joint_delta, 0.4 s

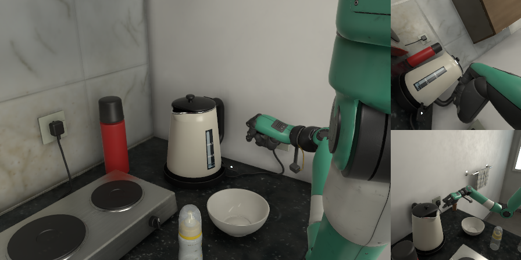R joints 41 17 100 69 -64 -79, 707 -254 182, 79 -1 -62, 54 49 68, 0, tips 29 54 100, 26 60 154, 9 54 93. Camera -142 348 648, 83 -39 -39, -43 -90 -1

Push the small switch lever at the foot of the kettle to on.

R506499512501490509500t501501500i500500500m500500500
